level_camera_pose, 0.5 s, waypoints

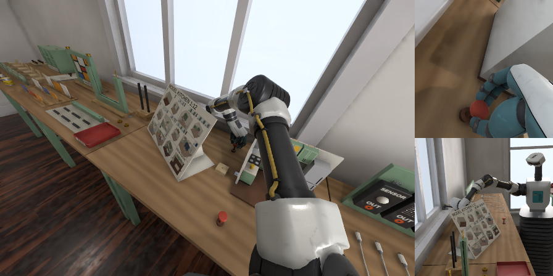R 209 448 563, 0 100 0, 78 0 -63, 23, tips 16 28 124, 24 67 125, 6 66 126, -10 40 64, -21 39 57. Base. Head -45 30. Camera 503, 8 61 79, 99 -13 0
R552612391500600500578500437023t500500500i500500500m500500500r500500500l500500500 B500500500 E500500

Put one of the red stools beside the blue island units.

R551598390500600500578500438008t500509498i500496499m500495499r500500495l500501496 B501500500 E504501
